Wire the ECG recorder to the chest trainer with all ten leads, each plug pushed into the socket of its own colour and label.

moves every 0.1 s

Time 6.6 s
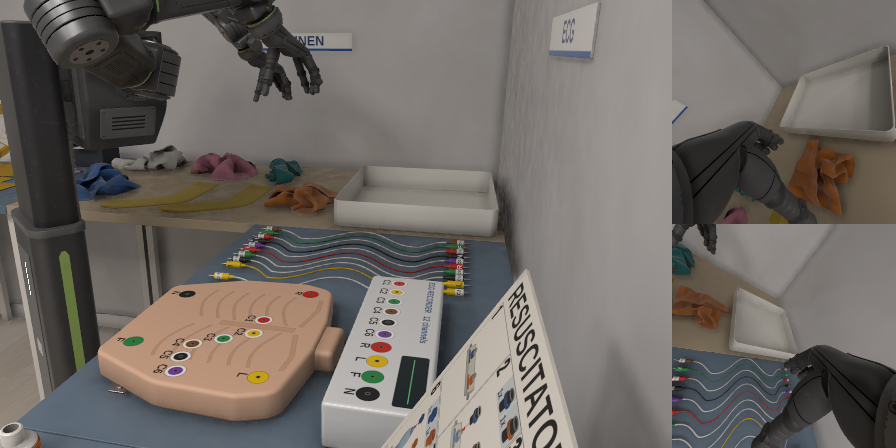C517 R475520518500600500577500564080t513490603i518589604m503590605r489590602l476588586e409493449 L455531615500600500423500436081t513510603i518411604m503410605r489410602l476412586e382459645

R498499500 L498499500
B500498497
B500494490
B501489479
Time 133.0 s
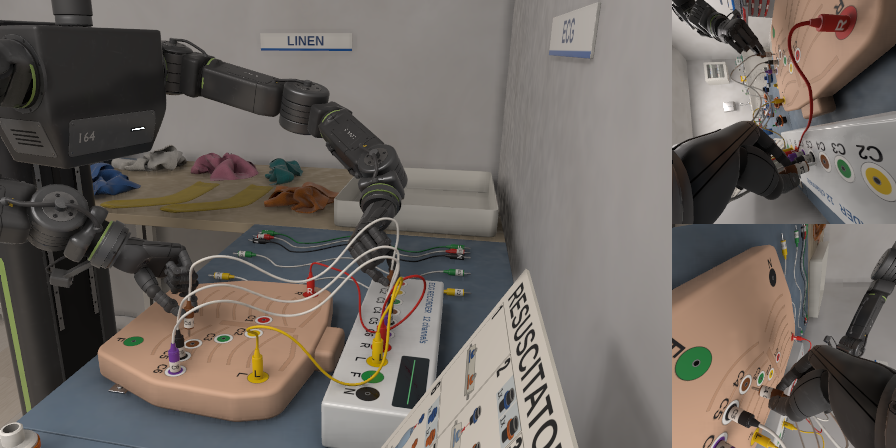C517 R449585420562567459553504585002t514529605i513549606m506538555r492535550l482534545e348528388 L519580437548564439579500562003t514472604i513451605m506463556r492465550l482465545e481529537

R501503501502500495500 L500504502501500498500
R500506501502500494500 L500507501501500497500
R499506501 L500507501
R499506501501500497500 L499505501
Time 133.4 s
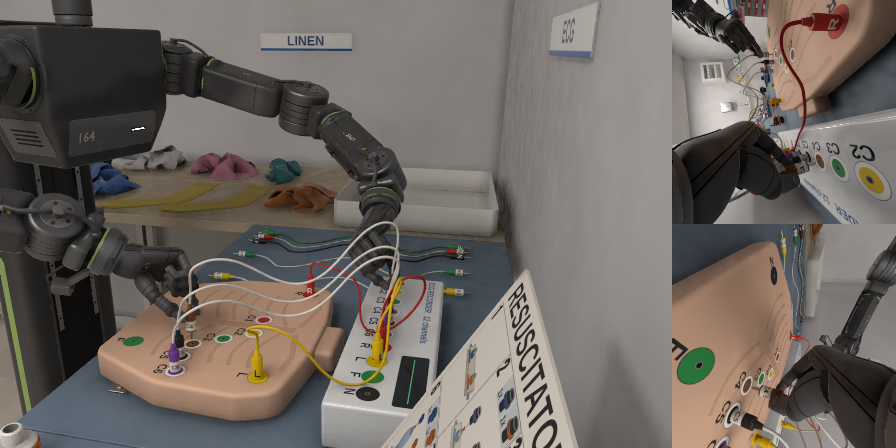C517 R450587420565565460553499585002t514529605i513549606m506538555r492535550l482534545e347529388 L519582437549563440579498562003t514472604i513451605m506463556r492465550l482465545e480530536

R499505501 L499504502
R500504502 L499504502
R499503502 L499504502
R499502502
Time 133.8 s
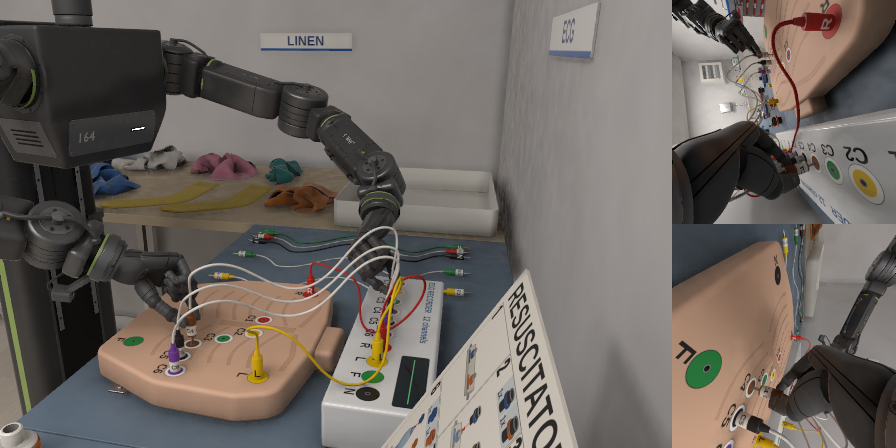C517 R450588420566564460553498585002t514529605i513549606m506538555r492535550l482534545e347531389 L519583437549563440579497562003t514472604i513451605m506463556r492465550l482465545e480531536

R499501501
hold
R500500501
hold
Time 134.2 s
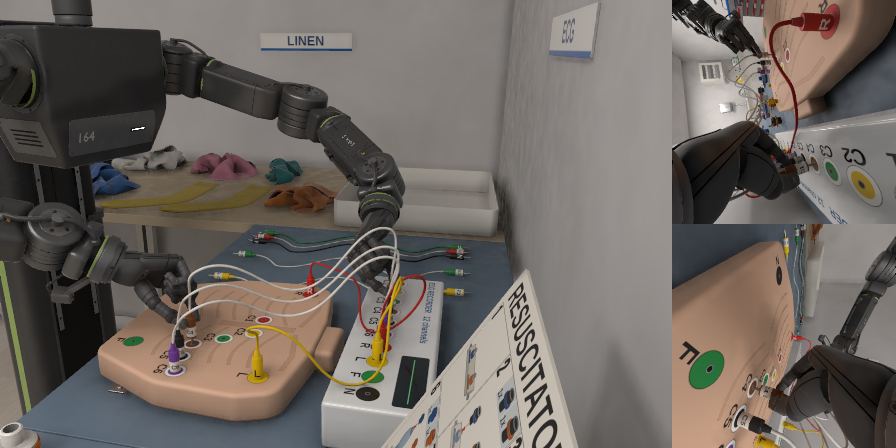C517 R449589420566564460553498585002t514529605i513549606m506538555r492535550l482534545e347531389 L519584437549563440579497562003t514472604i513451605m506463556r492465550l482465545e480531536

L500500501
hold
hold
hold
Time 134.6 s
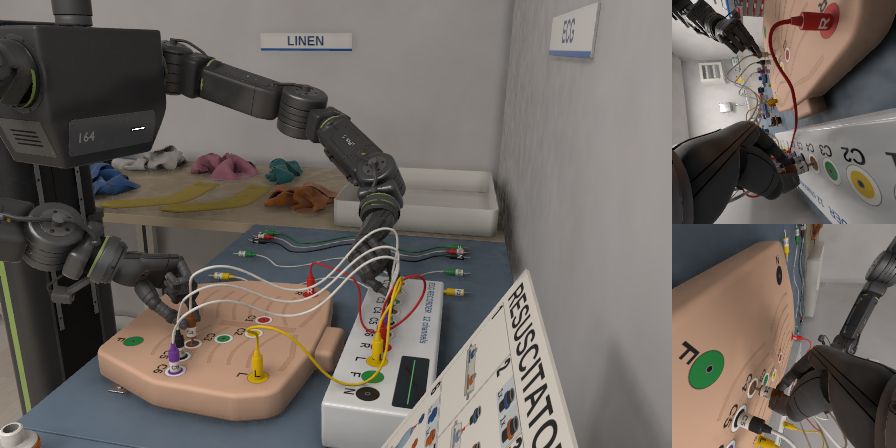C517 R450589420566564460553498585002t514529605i513549606m506538555r492535550l482534545e347531389 L519584437549563440579497562003t514472604i513451605m506463556r492465550l482465545e480531536

hold
hold
R500499502
hold
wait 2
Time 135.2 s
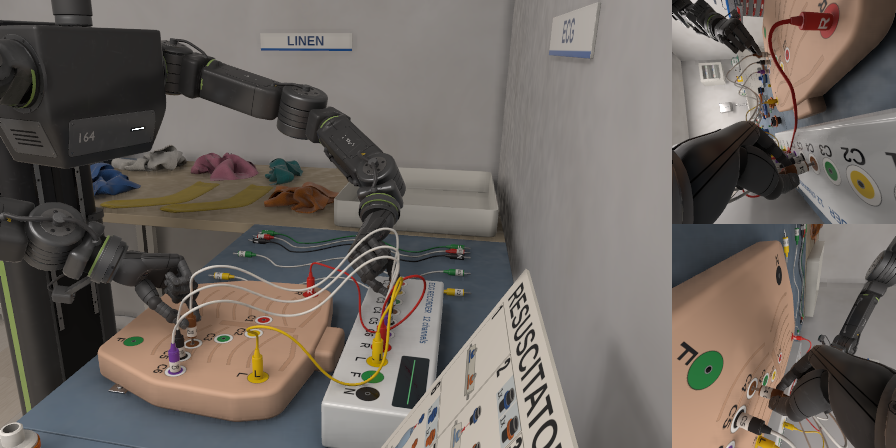C517 R450589420566564460553498585002t514529605i513549606m506538555r492535550l482534545e347531389 L519584437549563440579497562003t514472604i513451605m506463556r492465550l482465545e480531536

hold
Rt502511497i502489496 Lt501490497i501508497
R499501501t503516495i503484494r500500499l500500499 Lt501485495i502513495m500500499r500499499
R499502501m500500499r500501498 L500501502m500500498r500499498l500500499
R499504501t502516494m500500498l500500498 L500503502i502514495
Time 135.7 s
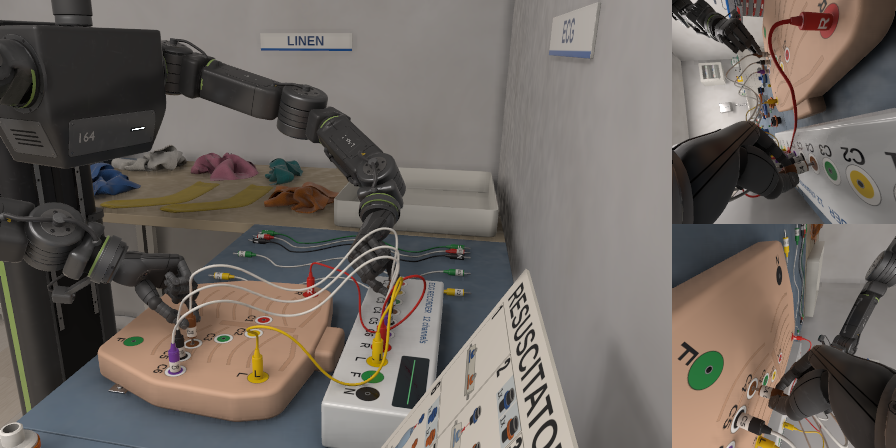C517 R450589420566564460553498585001t514529605i515549606m506538555r492535549l482534545e347531389 L519584437549563440579497562002t514471604i513451605m506463555r492464549l482465545e480531536

R500505500t502517493i502482492 L500505501t502486495
R500507500t503520492i503478490m500500498l500501499 L500506501t502485494i503515494m500500499l500500499
R500507499t504522490i503475488r500500499 L501507501t503482493i504518492
R500508498t505525488i504473486 L501508501t503479491i504522490r500499499
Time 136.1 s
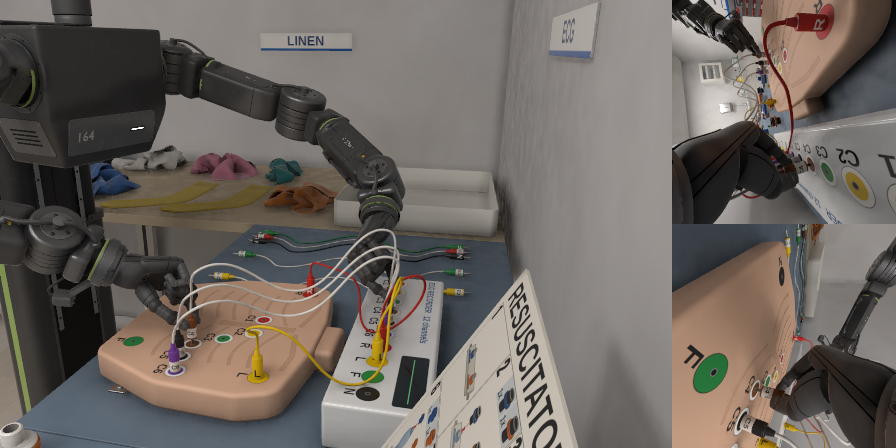C517 R449590420566564460553498585001t513530604i513549606m506538553r492536548l482535543e347532389 L520585437549563440579497562001t514470604i513451605m506463553r492464548l482465543e479533535

Rt506528486i506471484 Lt503476489i505524488
Rt506531484i507469481 Lt504474487i506527486
Lt505471485i506529483
Ll500499500
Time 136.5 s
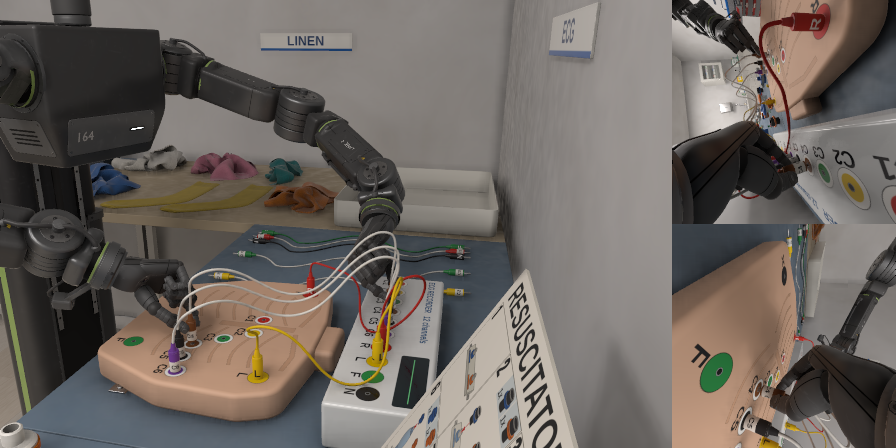C517 R449591420566564460553498585000t513530604i513549605m506538553r492536547l481535543e347533389 L520586437549563440579497562000t513470604i513451605m506463553r492463547l482465543e479533535

Ri507469482
L501503501
Rt507534481i508466479 Lt506469482i508532480
Rt507535480i508465478 L502503500t506468481i508533479
R500504499 L502504500
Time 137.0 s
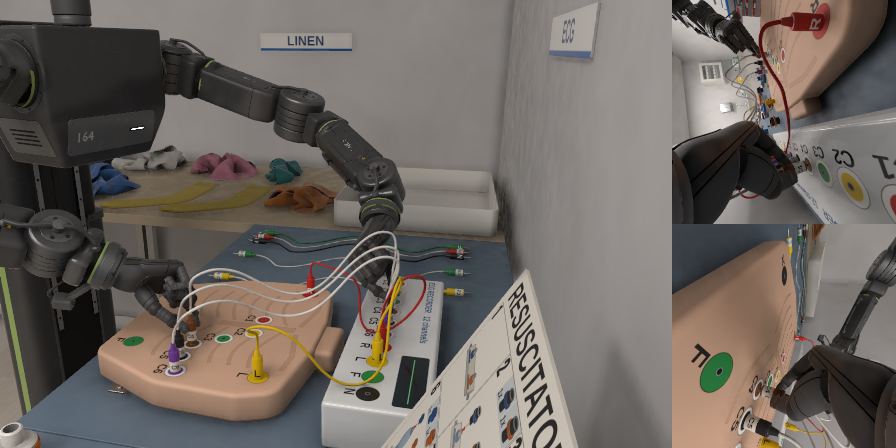C517 R449591420566564460553498585000t513531604i513549605m506538553r492536547l481535543e347533389 L520586437549563440579497562000t513469603i513451605m506463553r492463547l481465543e479533534

R500506499i508465477 L502505500
R500507498 L502507501
R500508498 L502508501
R500508498 L502508501
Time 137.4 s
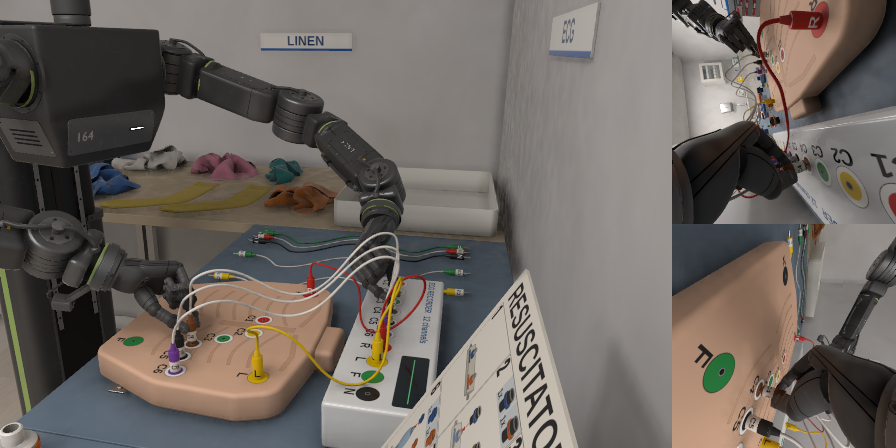C517 R449591420566563461553498585000t512531604i513549606m506538553r492536547l481535543e347533389 L520586437549563440579498562000t513469603i513451605m506463553r492463547l481465543e479534534

R501509498 L502509500
L502509500
R501508498t510534480
hold
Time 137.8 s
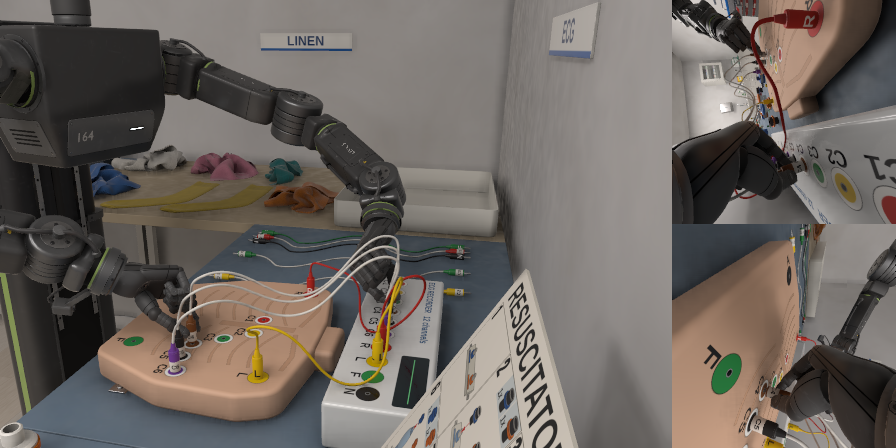C517 R449593419566564461553498585000t513531604i513549606m506538553r492536547l481535543e347534390 L520587437549563440579498562000t513469603i513451605m506463553r492463547l481465543e478535533

hold
L501505501
hold
Rt504533481i509464477
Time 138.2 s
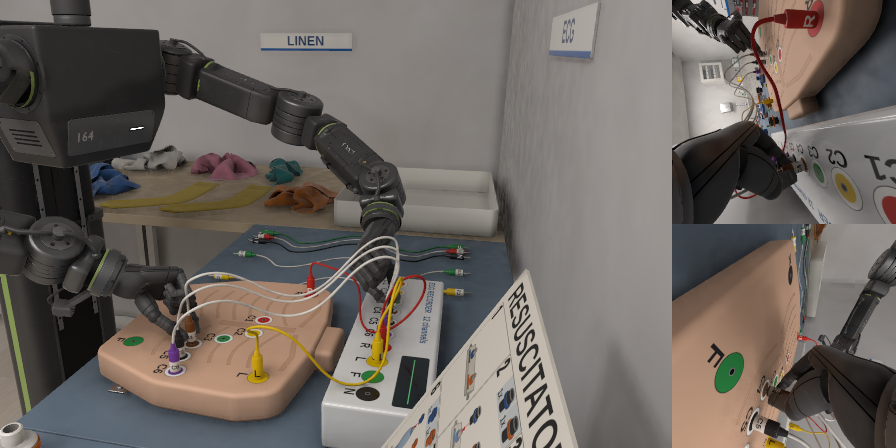C517 R449593419566564460553498585000t516531604i513549606m506538553r492536547l481535543e347534390 L520587437549563440579498562000t513469603i513450605m506463553r492463547l481465543e478535533

hold
hold
Lt507469483
Rt503532482i508465478
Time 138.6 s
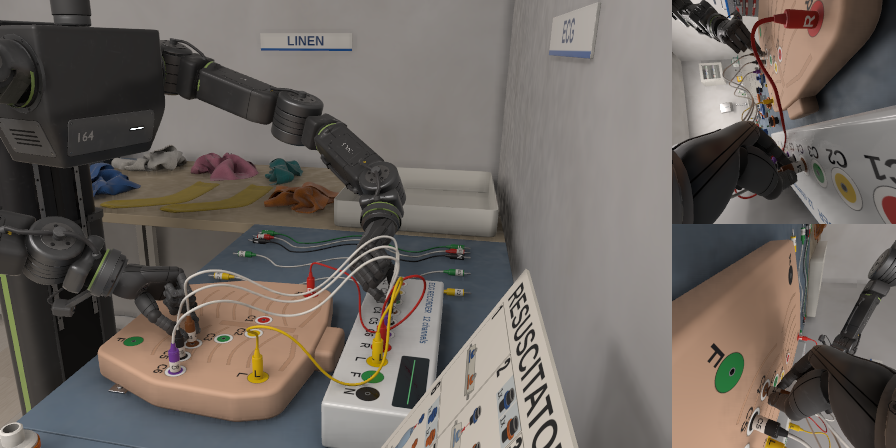C517 R449593419566564460553498585000t516531604i513549606m506538553r492536547l481535543e347534390 L520587437549563440579498562000t513469603i513451605m506463553r492463547l481465543e478535533

R500501501t501516493i503481492
R500499502t500499500i500500501
R500497502i499501500
R501495502t500499500i495501499
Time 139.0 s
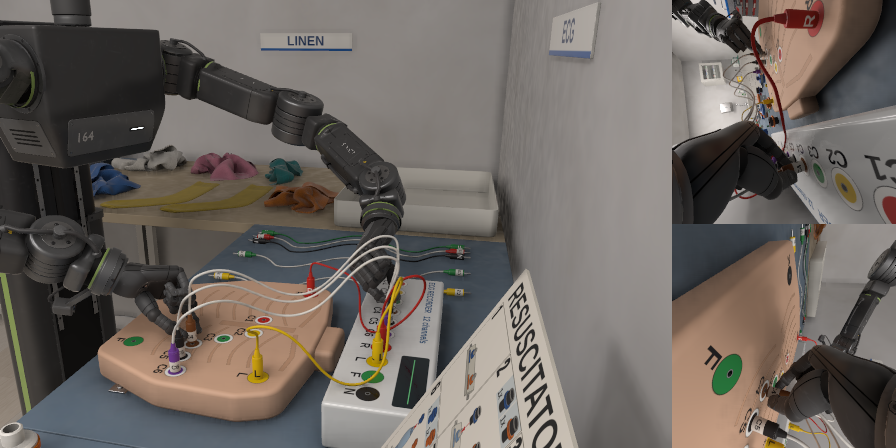C517 R449593420566564460553498585003t516529604i514551607m506538553r492536547l481535543e347534390 L520587437549563440579498562000t513469603i513451605m506463553r492463547l481465543e478535533

R501491502t501499500i498501499
R501488502t500498499i498503499
R501487502t499495500i499504499m500500502r500499503l500500502
R501487501t497496500i499502500m500499506l501498504
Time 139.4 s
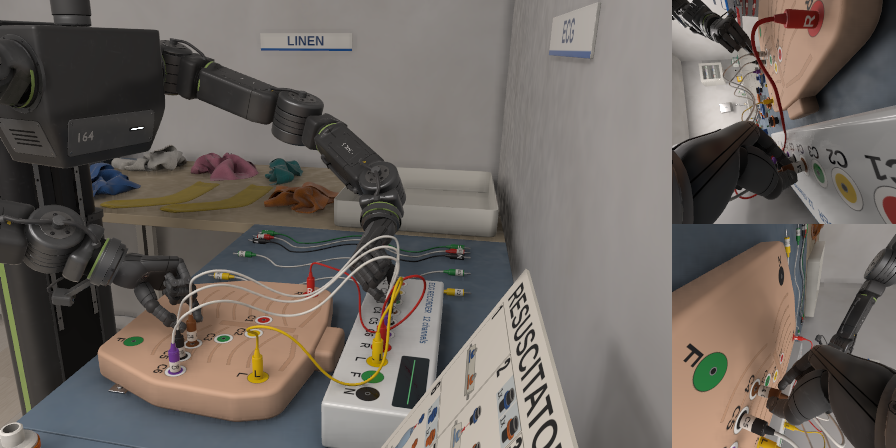C517 R449589420566564460553498585007t516526604i513554605m506537554r492535548l481535544e347532389 L520587437549563440579497562000t513469603i513451605m506463553r492463547l481465543e478534533

R501490501i500501500m500499504r500498504l500499503
Rm500498504r500499504l501498504
Rm500499503l500499503
Rt499500500r500500503
hold
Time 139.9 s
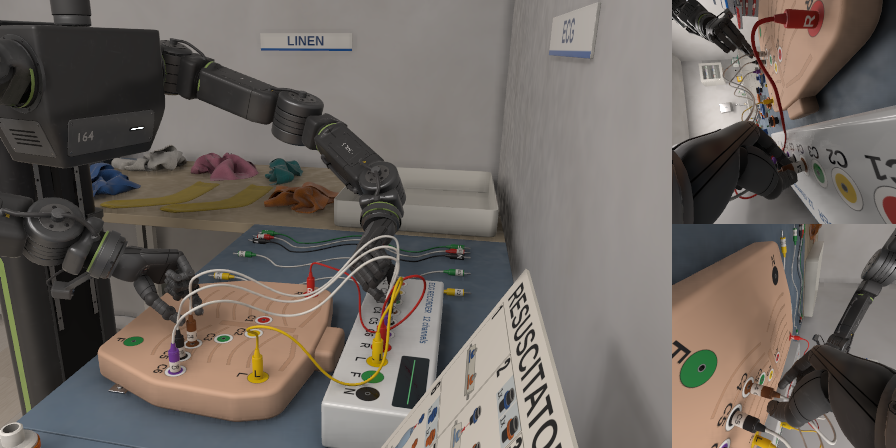C517 R450587420566564460553498585008t513524604i513555605m506535560r492534554l482533549e347530389 L520587437549563440579497562000t513469603i513451605m506463553r492463547l481465543e478534533

Rm499500502r500500502l500500501
hold
hold
Rm500501501
R501500500
hold
Rm500501501
R501500501
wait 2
R501501501t500503500i500496500
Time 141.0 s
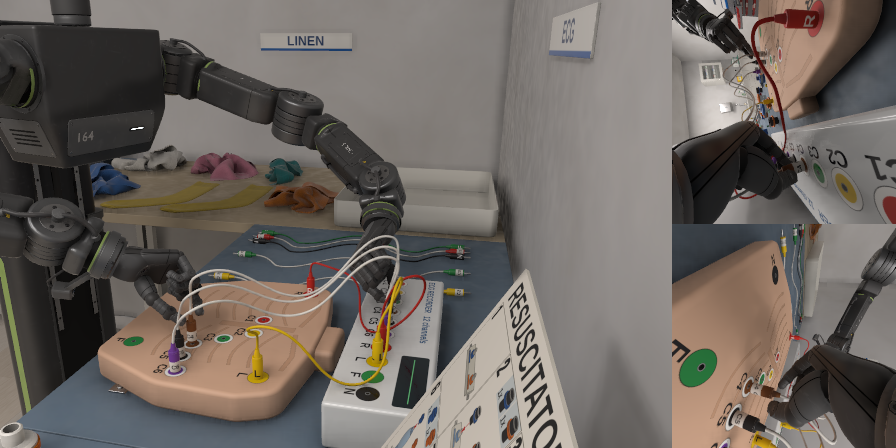C517 R450587420566564460553498585009t513524604i513555605m505537562r492534555l482533550e347530389 L520587437549563440579497562000t513469603i513451605m506463553r492463547l481465543e478534533

R501502501t500504500i501495500
R501503501t500504500i501495500
Rt500504500i501494500
R501502500t499504500i500495500
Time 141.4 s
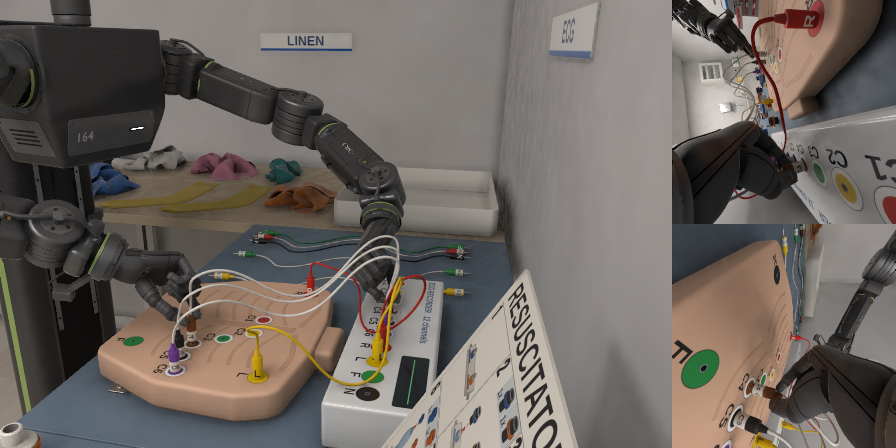C517 R450588420566564460553498585002t513528604i514549606m505537562r492534555l482533550e347531389 L520587437549563440579497562000t513469603i513451605m506463553r492463547l481465543e478534533

R501502500t500504500i500495500
Rt500503499i500496498
Rt502508497i502491496m500500498r500500498l501500499
Rt503512495i503487494m500500497l501500498
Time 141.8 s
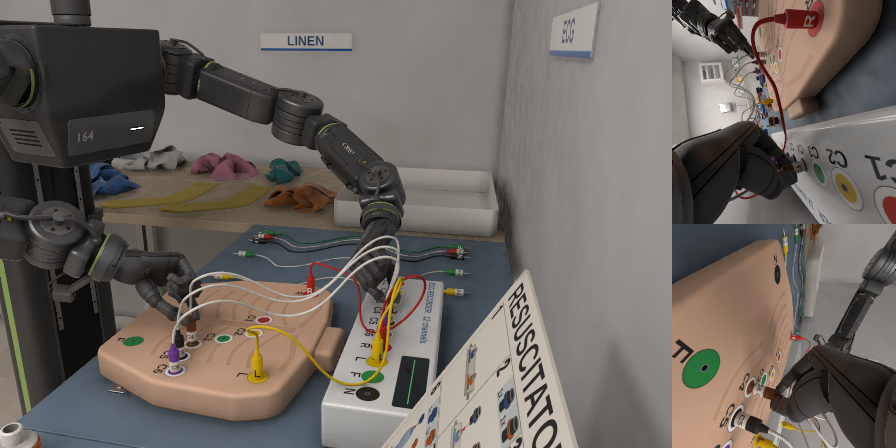C517 R450588420566564460553498585000t512530604i514547605m505537562r492534554l482533549e347531389 L520587437549563440579497562000t513469603i513451605m506463553r492463547l481465543e478534533

Rt503515494i503485493r500500497
Rt503516494i503484493m500500497l501500498 Lt508469483
Rt502515494m500500497r500500498l500500498
Rr500500498
Rm500500497r500500498l500500498
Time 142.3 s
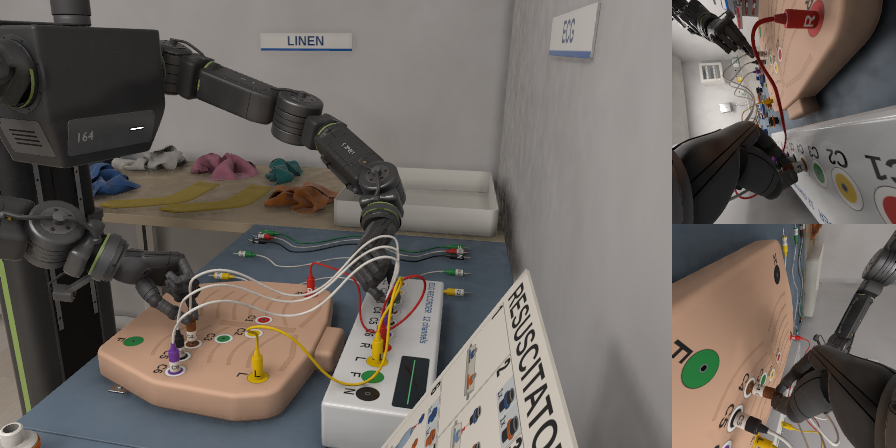C517 R450588420566564460553498585000t512531603i514545604m505537557r492534551l482533546e347531389 L520587437549563440579497562000t514469603i513451605m506463553r492463547l481465543e478535533

hold
Rm500500498r500500498l500501498
R500503499m500500498r500500498
R500505498
R500508498
R501509497m500501498r499501499l500501499
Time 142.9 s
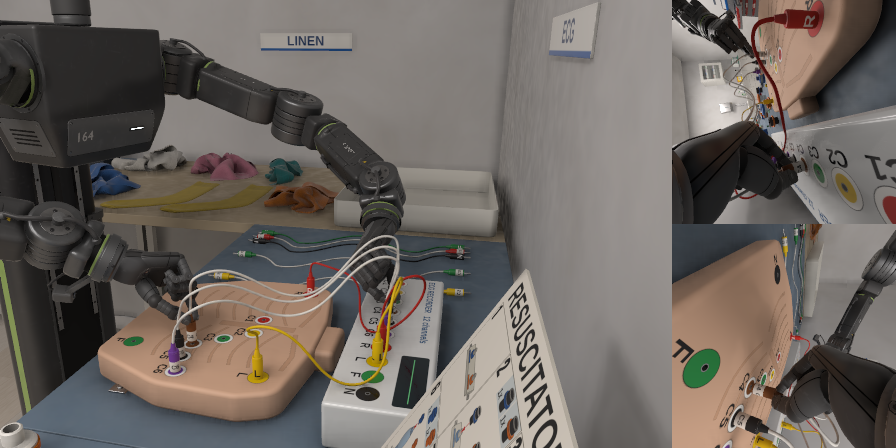C517 R450588420566564461553498585000t512531603i514546605m505537554r492534549l482534544e347531389 L520587437549563440579497562000t514469603i513451605m506463553r492463547l481465543e478535533

R501511497
R501512497
R500512497
R500509498r500501499 Li508534478
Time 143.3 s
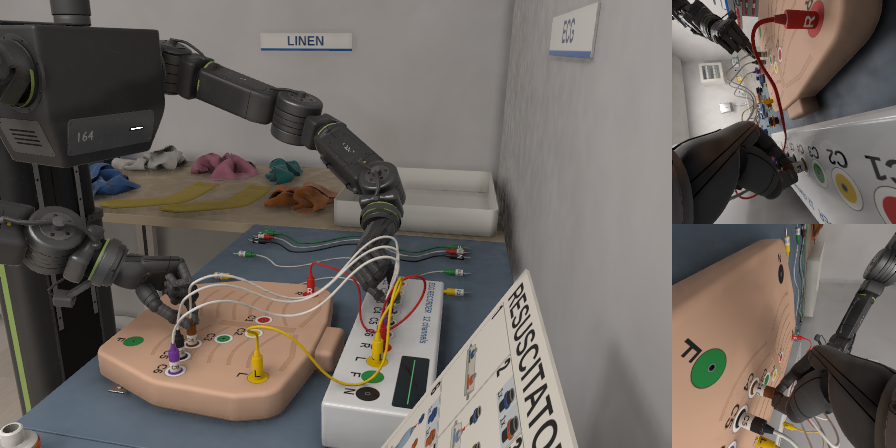C517 R450589420567563461552498585000t512532603i514546605m505538553r491535548l482535543e347532389 L520587437549563440579497562000t514469603i513451605m506463553r492463547l481465543e478535533

hold
hold
R501504499i503484493e504497498 L500502501t507472485i508532481
R501501501t502511496i502488495m500499501r500500501e504496498 L499500501t503486495i503516494
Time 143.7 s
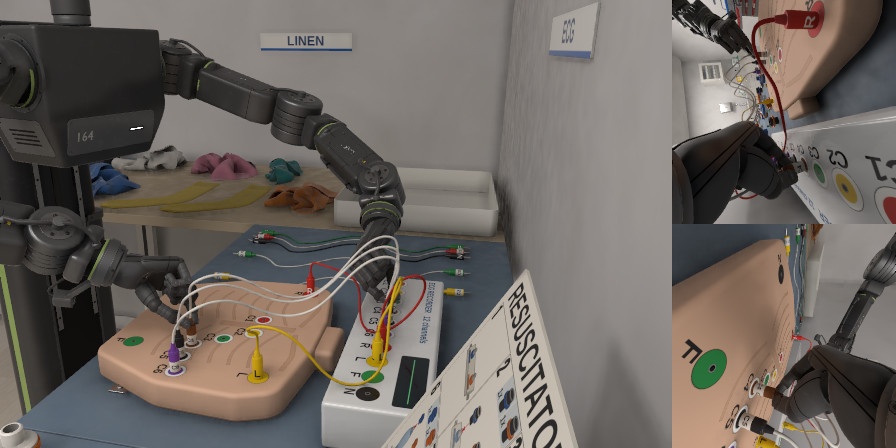C517 R450589420567563461553498585000t512532603i514546605m505538553r491535547l482535543e347532389 L520587437549563440579497562000t514469603i513451605m506463553r492463547l481465543e478535533

Rt501499499i500501499m500499504r500499503l500500501 L499499502t500501500i500499500
R500500501t501489501i499513501m500500505r500498507l500499504
R496497503t501486501i499516501m500499508r500499506l501498506 L497496505t500501500i499498500
R492492508500500501500t501486501i499517501 L493492510501500500500t501502500i500499500
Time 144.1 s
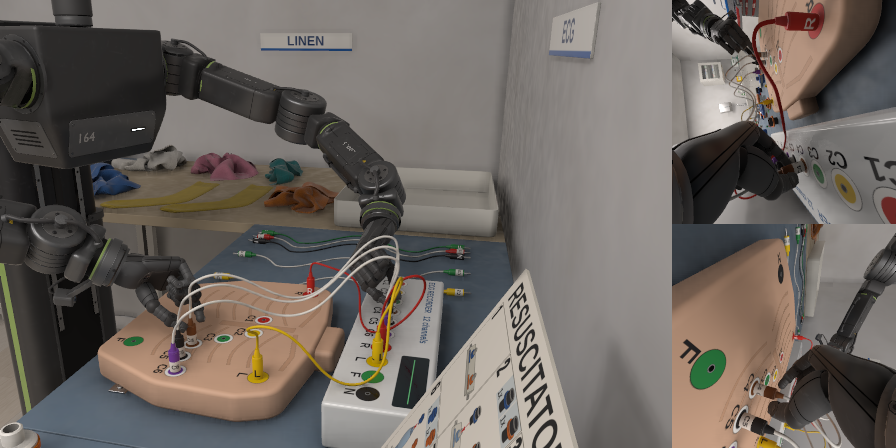C517 R450589420566564461553498585013t513521604i513558605m505537559r492534553l482533548e348531389 L520587437549563440579497562004t513471604i513448606m506463553r492463547l481465543e479534535

R489485517501499503500t500492501i499508500r500500502 L490486518503503498500t501503500i500497500
R488480527502498506500t500498500i500502500m500500502r500500502 L487483526507508495500t500510500i500491499m500500502r500502502l501502502
R492481538505498512500l500500501 L489485533513515491500t499510501m500501506r500501503l500501502
R496484546507497517500i500498500 L492491537519521488500i500494500m499501507r500501504l500501504
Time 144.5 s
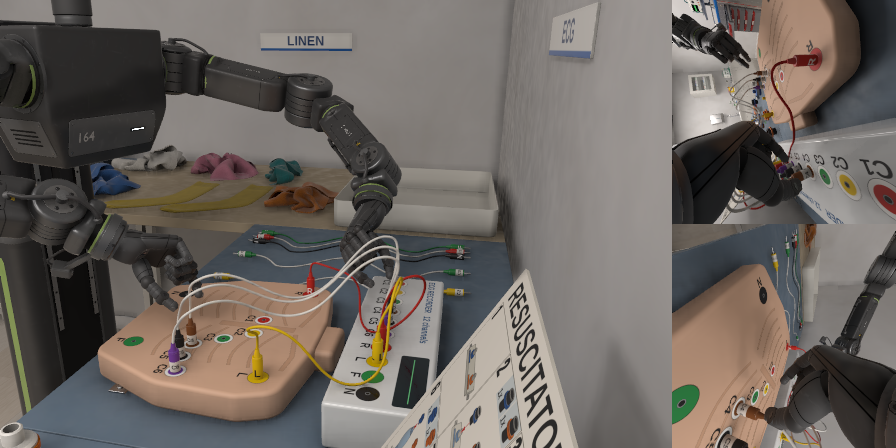C517 R447584428561570463552499585020t513517604i513562605m505536562r492534556l482533550e348528388 L516582445548565441584487553016t513480604i513440605m506463557r492465549l482466545e483527543

R500489554508495521500 L497496541524524486500m499501506r500501503l500501502
R503492558508494523500 L501499543526526485500m500500504r500502504l501502503
R505494561509494524500 L506500545526527485500m500500502l501501503
R507495563509495523500 L509501546526527485500r500501503l500500503e501474494
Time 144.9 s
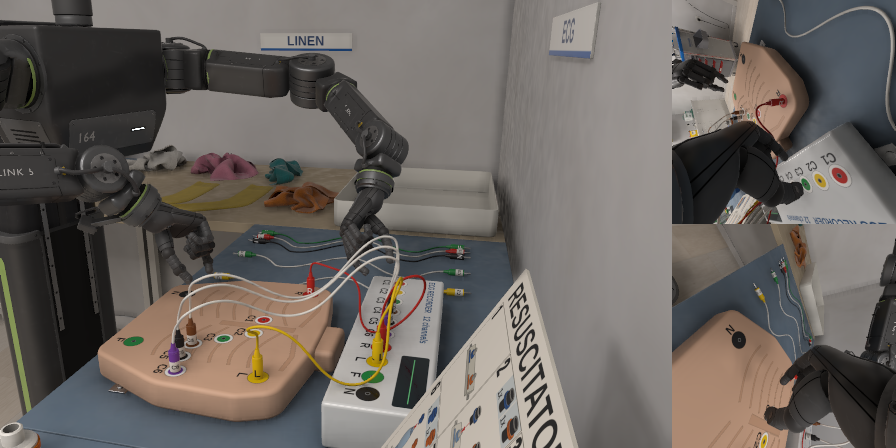C517 R447582447543586474547504588019t513517604i513561605m505536562r492534556l482533550e363530387 L516582459543573447590462521019t513482605i513439605m505464562r492467554l482467548e485517545

R509497564509495523500 L512502546527527485500l500500501
R510498565509495523500 L515503546527527484500l500500501
R511499565509495523500 L518503546527527484500
R511500566509495522500 L520503546526527484500r500499501
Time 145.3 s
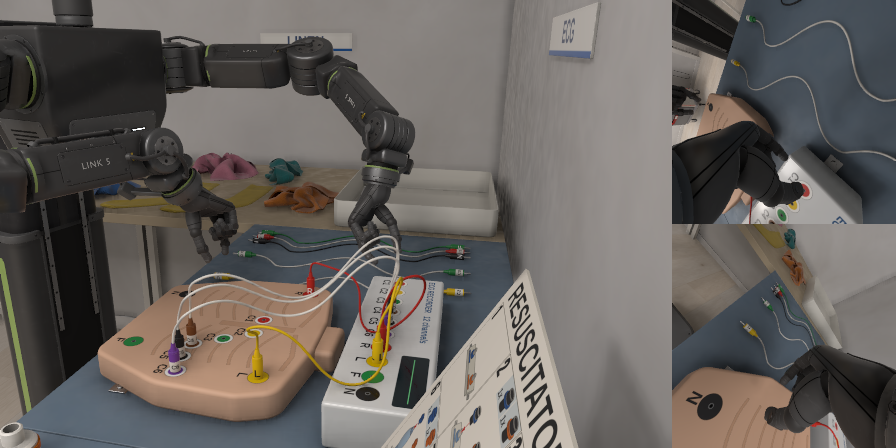C517 R450582468520597484540507591019t513517604i513561605m505536562r492534556l482533550e386535393 L521584473542580457582447481019t513483605i513439605m505464562r492467555l482467550e484509544

R511501566509495522500 L522503545526527484500
R511501565509495522500 L524503543526527484500
R511502564509496522500e556508543 L526503542526527484500
R511503562509496522500 L528502540526526484500
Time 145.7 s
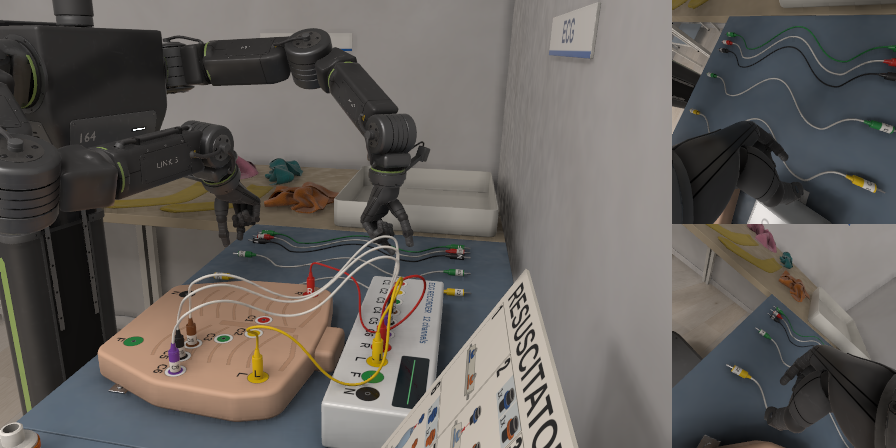C517 R453583489495600494534508594019t513517604i513561605m505536562r492534556l482533550e406538405 L529585488544583467561445443019t513482605i513439605m505464562r492466556l482467550e484506542

R510505560509496522500 L529503538527526484500
R509506559509496522500 L529503535527527484500
R508507557510496522500 L530503532527527484500
R507509554510495522500 L530504529526527484500e498506491
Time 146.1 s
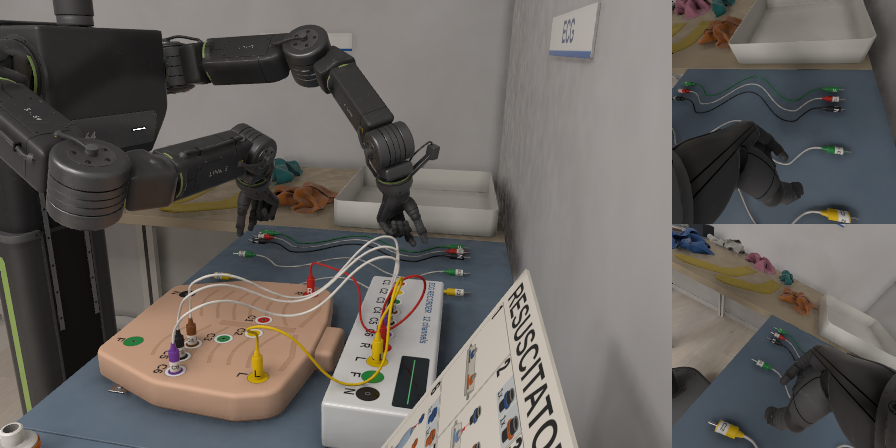C517 R455585508470595502527506596019t513517604i513561605m505536562r492534556l482533550e420542422 L538587500550583477532458415019t513482605i513439605m505464562r492466556l482467550e483504540

R506511550510495522500 L530506525526527483500e499513493
R504513546510496522500 L529508521526527483500e500520495
R502516539509496521500e514513550 L527511516526527483500e500526496
R500518533508496520500e511508546 L524514512524525485500e499530496
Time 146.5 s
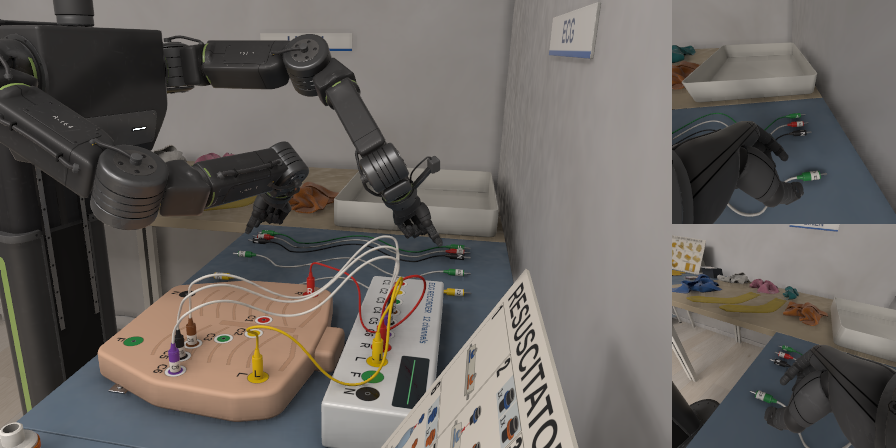C517 R456589523447584509521503598019t513517604i513561605m505536562r492534556l482533550e426548439 L548590507559579484498482402019t513482605i513439605m505464562r492466556l482467550e483509539

R499522524507497516500e508505538 L518518507520521487500e498533496
R498524516505498512500e505504530 L512521503515516490500e497534496
R498523508e502504521 L506521501e496531496
R499519503e500504513 L502517499e496526497
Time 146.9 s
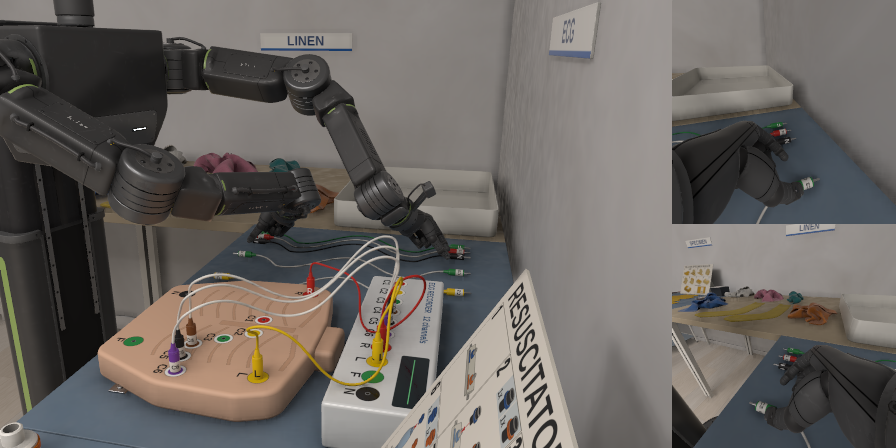C517 R455596528435575512518500598019t513517604i513561605m505536562r492534556l482533550e428549450 L553596509564576486481498402019t513482605i513439605m505464562r492466556l482467550e483518538

R499512501 L500511500502502498500
hold
hold
hold
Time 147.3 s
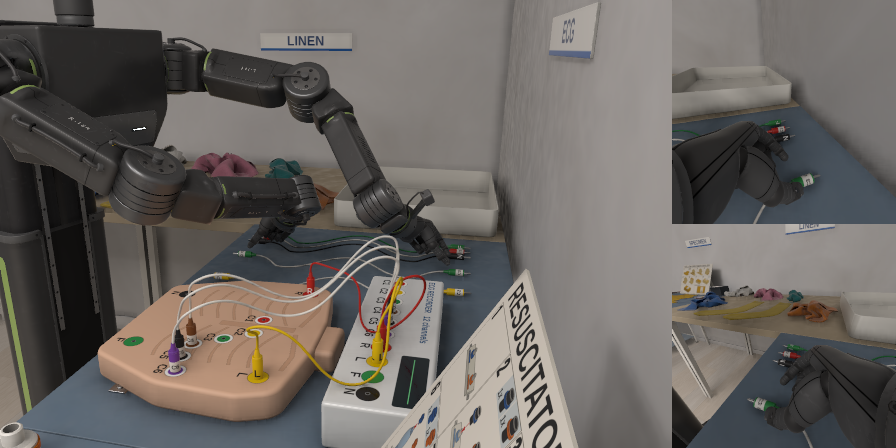C517 R455599529435575512518500598019t513517604i513561605m505536562r492534556l482533550e428550452 L553599509564575486480499402019t513482605i513439605m505464562r492466556l482467550e483522538

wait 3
R498499498 L499498499
R497498498
hold
hold
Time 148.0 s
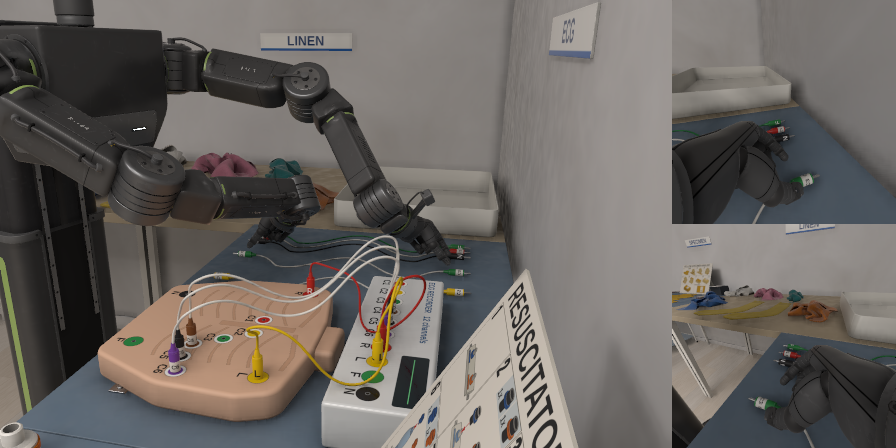C517 R455598528435575512518500598019t513517604i513561605m505536562r492534556l482533550e427550451 L553599508564575486480499402019t513482605i513439605m505464562r492466556l482467550e483522538

hold
R494510501t500501500i500498500 L503508498t500497500i500502500
R489519502501499500500t500504500i500495500 L507517496t500494500i500505500
R489523502 L507521497e490531487
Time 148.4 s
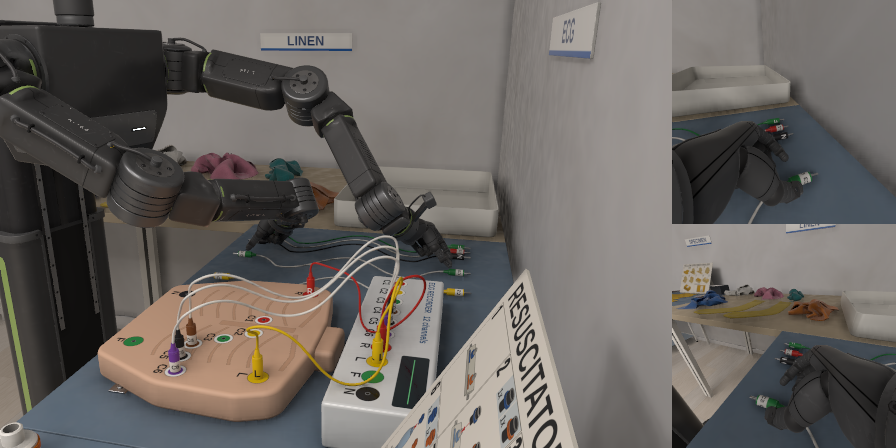C517 R454601528435575512518500598017t513518604i513560605m505536562r492534556l482533550e427551451 L554601508564576486480499402015t513480605i513440605m505464562r492466556l482467550e482525536

R493519501t500504500i500495500 L503518498t500495500i500505500e491527492
R497512500t500504500i500495500 L500511500t500495500i500505500
R498506500i500495500 Li500505500
Rt500504500i501495500 Lt499495500i500505500
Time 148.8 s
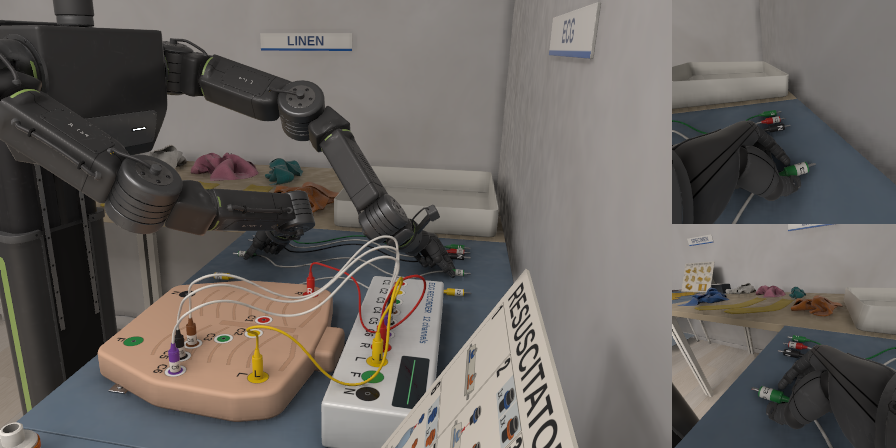C517 R452606529435575512517499598010t513522604i513554605m505536562r492534556l482533550e425554453 L556605508564575486480500402007t514474605i513446606m505464562r492466556l482467550e480531535

Rt499504500i500495500 Lt499495500i500506500
Rt499504500i500494500 Lt499494500i500506500
Rt499504500i500494500 Lt499494500
Rt499504500i501493500 Lt500492497i501509497r500500499
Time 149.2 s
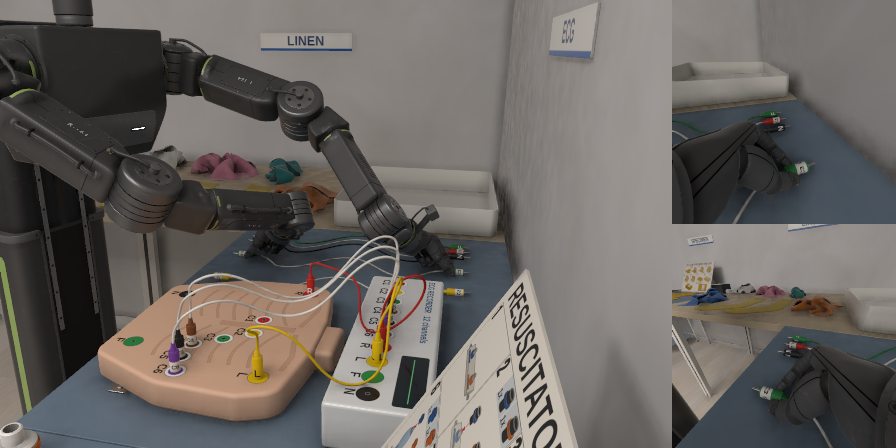C517 R452606529435575512517499598004t513526604i513550606m505536563r492534556l482533550e425554453 L555605508564575486480500402002t514471606i513449607m505464562r492466556l482467550e480531534

Rt499505500i501492499 Lt501484493i503516493m500500498r500500497l500500498
Rt499504499i501493498 Lt501478490i504522490m500500497l501500498
Rt500512496i502485494m500500498r500500498l500500498
Rt501518493i504479490m500500497 Lt501481493i503519492m500500497r500500498l501499498
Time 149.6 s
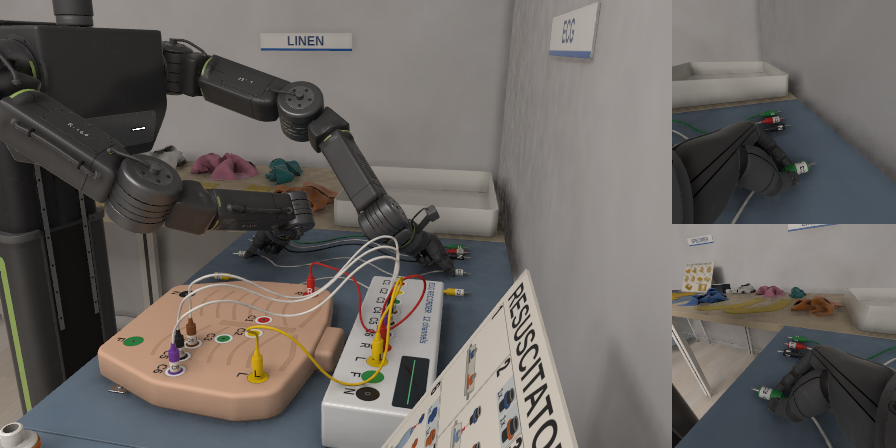C517 R452606529435575512517499598002t514527605i514548606m505536562r492534555l482533550e425554453 L556605508564575486480500402000t514470605i514451606m505464559r492466553l483467548e480531534

Rt500517494i503482492r500500497l501500498 Lt501483493i503517493m500500497r500500498
Ri503483493m500500497l501500498 L498500500t501484494i503516494r500500498l500500498
R499499499t500516495i503484494m500500497r500500498 L498498500t500485494i502515494m500500497r500500498l500500498
R498495499t499514495r500500498l500500498 L499494500t500486495r500500498
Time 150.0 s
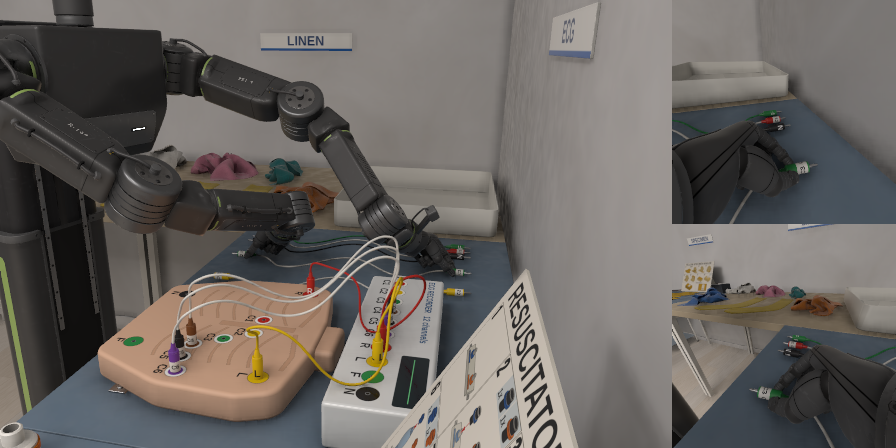C517 R452606529435575512517500598001t514528604i517547606m505537558r492534553l483533547e425554453 L555606507564575486480500402000t514470604i514450606m505464556r492466551l482467546e480531535

R498489500m500500497r500500498l500500498 L499488500t500488496i501513495m500500498r500500498l500500498
R498478498t502511496i497486494r500500498 L498477500t501490497i502511496m500499498r499500498
R498463496500500499500t506507498i495491496m500500497r500500498l500500498 L497463499t500494498i501507498r499499498l500499499
R499454489497502496500t507505499i495493497m500501498r500501498l500501499e507476470 L493455497496495503500m500499500r499499499
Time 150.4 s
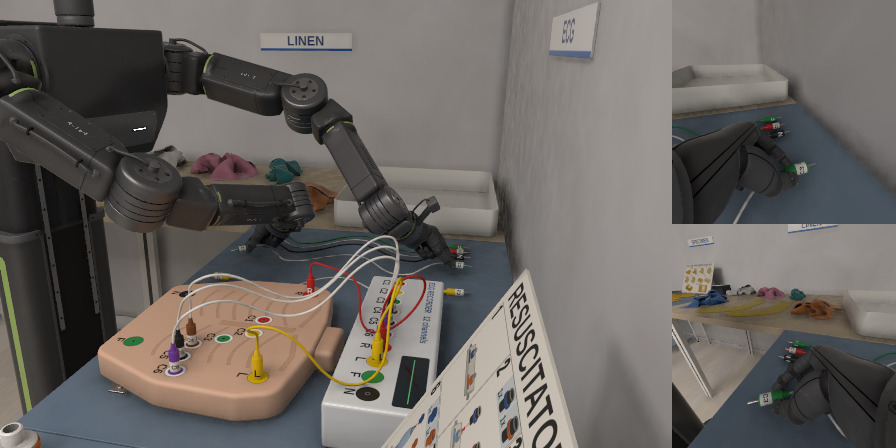C517 R452600528435575512517500598001t510527604i517546606m505537555r492534550l482533545e426552450 L555600507564575486480500402002t513471605i513451606m505463554r492466548l482467544e482526537

R501451479492506490500t507508498i498492497m500501499 L486453494489487509500t500492498m500500501r500499500
R502455469488508485500t505511497 L479458489482480514500t501491497i501508497e505468509
R502462460486510482500t502512497i501490497r500501499l500501499 L474465485478476517500t501490497i501510497r500499500e503469501
R502469453486511480500t501513496i502488496m500500499 L471472481477474518500t501489496i502511496m500500499r500499499
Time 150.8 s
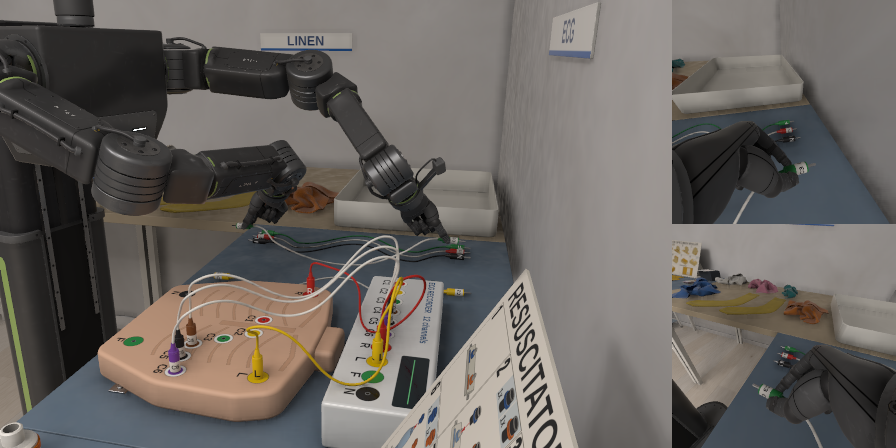C517 R454586520448585507525507596002t516527604i513548606m506537554r492535549l482534544e428540435 L550587505558580485498482402002t513471604i513450606m505463555r492465548l482466544e484515541

R502475449485511480500t499513496i502486495r500501499e492473462 L470478477476473519500t501488496i502512496l500499499e498477489
R501479445485511480500i502485494r500501499e483459451 L469482473476473519500t501487496i502514495e497480486
R501483442485511480500i503485494 L469484470476473519500e497486487
R501485439485511479500 L470486466476473519500m500499499e496491486
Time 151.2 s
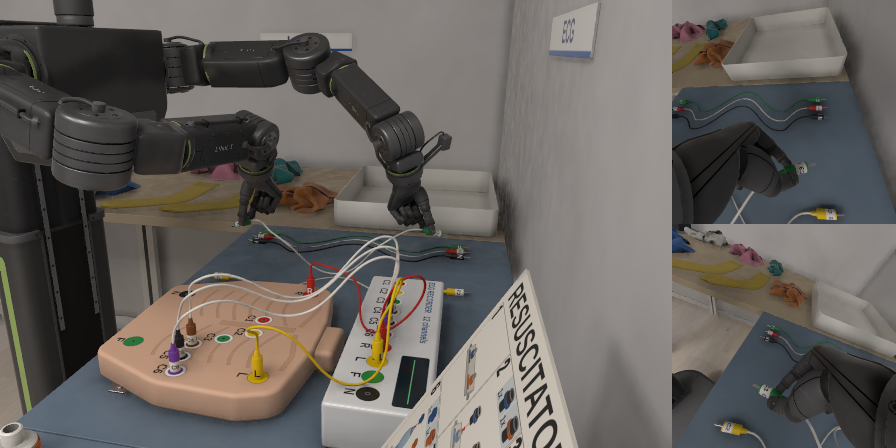C517 R456579502469595498540515590002t516528604i513547606m506537553r492536548l482535543e423528418 L541581497547586478532460414001t513471605i513451606m505463554r492464547l482465543e483507538

R500488438485511480500 L470488464476473519500i502513495
R500489437485510480500 L471489462476473519500
R500491436484510480500 L472490460476473519500e498505491
R500492435484511480500 L474491459476473519500e498507492
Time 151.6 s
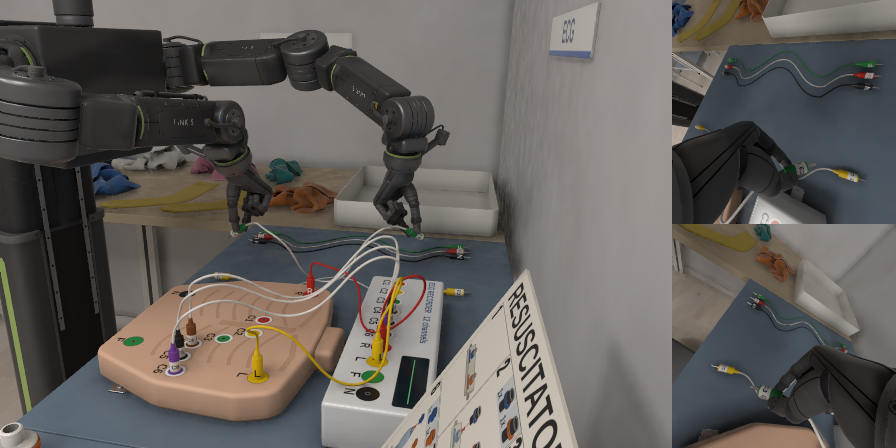C517 R457576481491598484555518582002t515528604i515547606m506537553r492536548l482535543e413518405 L532577484537587468563451440002t513471605i513451606m505462553r492464547l482465543e483506536

R499494435484511480500 L476491458476473518500e498508496
R499495435484511480500 L478491458475473518500e501512498
R499496436484511480500 L480492458475473518500
R499497438484511480500 L483492458475473519500
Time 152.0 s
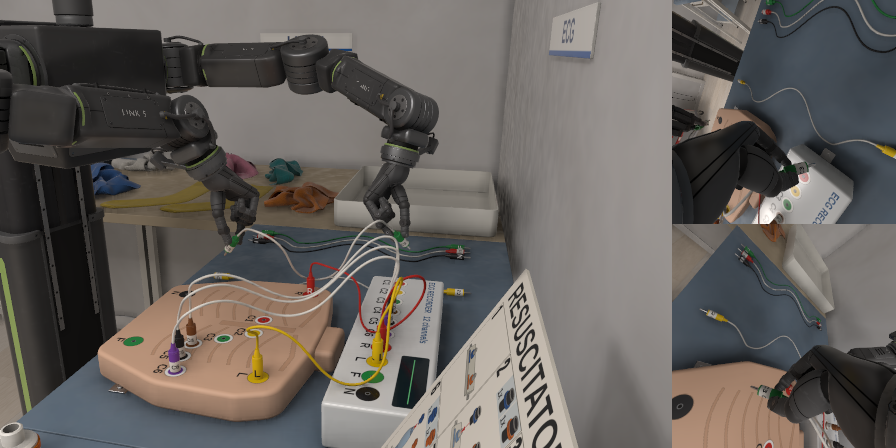C517 R458574459510594468568517571002t515528604i515547606m506537553r492536548l482535543e399515395 L525574470532583455585454476002t513471605i513451606m505462553r492464547l482465543e483509536

R499499439484511480500 L486493459475473519500
R499502441484511479500 L489494460475472519500
R499504444484511479500 L492496462475472519500
R499508449484511480500 L495499465476473518500
